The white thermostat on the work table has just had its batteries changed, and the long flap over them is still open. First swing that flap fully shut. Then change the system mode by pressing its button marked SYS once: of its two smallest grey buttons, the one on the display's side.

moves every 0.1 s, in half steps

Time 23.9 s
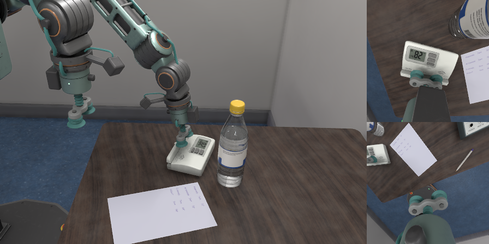C532 R451590397499600500484500401040e390506367 L500644453518598494469500405040e437543488

L471536508495500492500e506496513
L466532510495500485500e506488520
L467526512494500482500e505486519
L476526509495500485500e507498519
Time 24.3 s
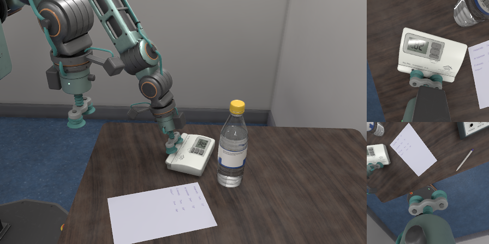C532 R451590397499600500484500401040e390506367 L493651455528595490468499405040e438541491

L488528504496500488500e513514517
L497534501498500492500e512524507
L506538499
L508538498
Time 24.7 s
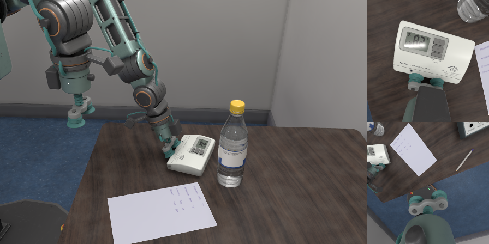C532 R450590397500600500484500401040e390506367 L493656455534593488469499405040e440545493

L508538498
L508546498
L509552496
R513506498 L508554498
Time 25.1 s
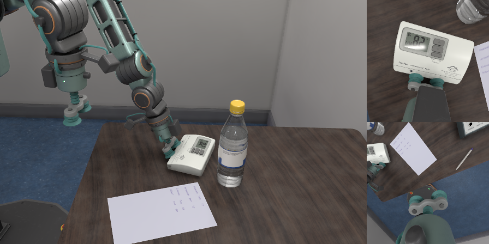C532 R449590397500600500484500401040e390506367 L493657455536592487469499405040e440547493

R514508497 L510510499501500503500
L511510497501500503500
hold
L502512501501500503500
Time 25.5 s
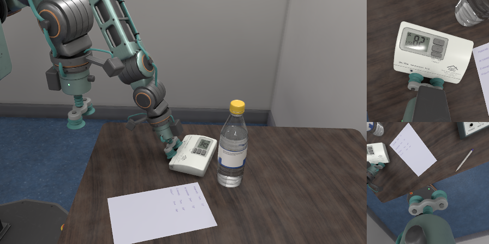C532 R450591397499600500484500401040e390506367 L494657455537592487468499405040e440546493

hold
R504502500 L503512499
L501510498
L500508500
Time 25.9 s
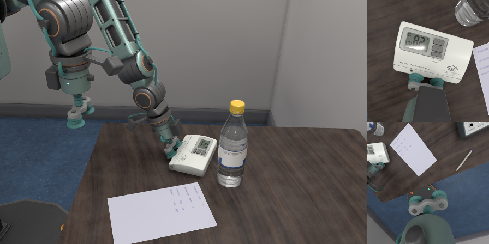C532 R451591397499600500484500401040e390506367 L494657455537592487468499405040e440546493

L500506500
L500504500
L500502500
L500500500
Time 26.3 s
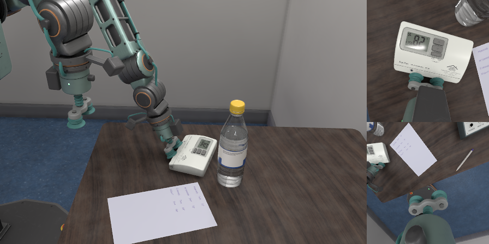C532 R451591397499600500484500401040e390506367 L494656455536592487468499405040e440546493

L500496500
L496482500
L497470498496498502500
L502464497482492506500
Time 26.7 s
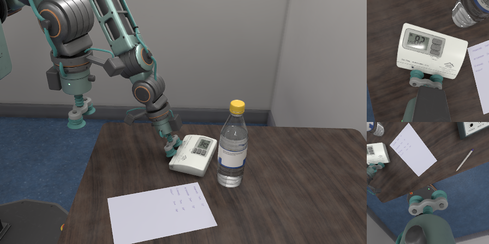C532 R451591396499600500484500401040e390506367 L493652455535592485470496405040e439542494

L509462494472486507500
L513466494469484509500
L516472493468486511500
L517474492466486510500
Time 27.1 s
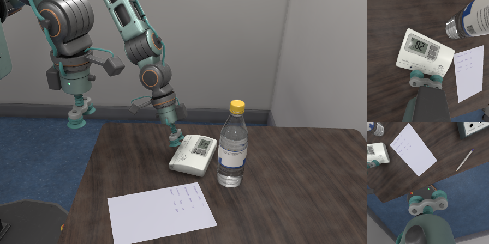C532 R451591397499600500484500401040e390506367 L496644453532589467482472406040e443539506

L518476490467484508500
L519478493467484508500
L519482493467486508500
L521484492467486508500
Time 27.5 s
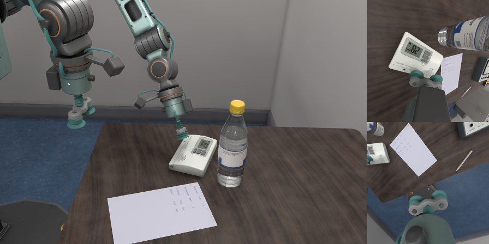C532 R451591397499600500484500401040e390506367 L500640451531581450495448414040e446542518

L521486492467484508500
L520490494466484510500
L520492491466484510500
L520494494467484508500
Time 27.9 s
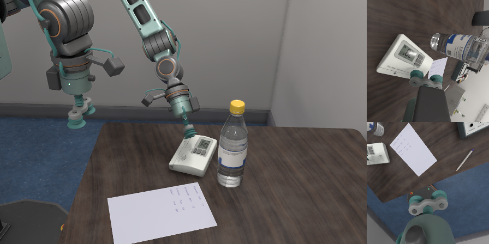C532 R451591397499600500484500401040e390506367 L505637449533568435509429431040e449549528

L519496495467486508500
L518500494467486508500
L515504495470486507500
L511506497475488506500
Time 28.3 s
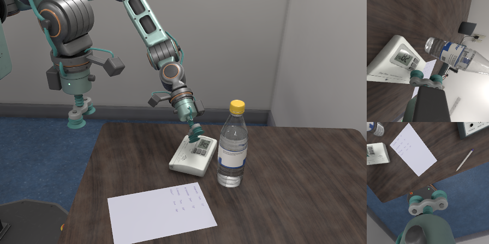C532 R451591397499600500484500401040e390506367 L509638449537554424520416450040e451559535

L508506498482490503500
L504504498490496501500
hold
hold
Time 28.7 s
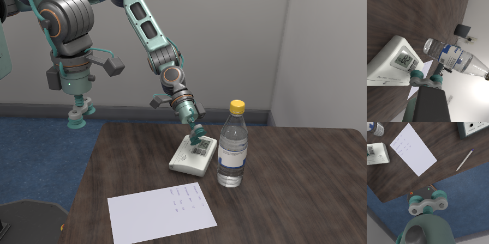C532 R451591397499600500484500401040e390506367 L510638448539549422523413456040e451564537

L502506497500498500500
L504510493501496498500
L505510491
L505510489
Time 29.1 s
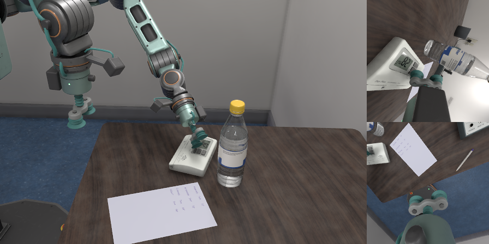C532 R451591397499600500484500401040e390506367 L511640447540549423523413456040e451565535

L505512489
L504510490
L503510495
L502512497
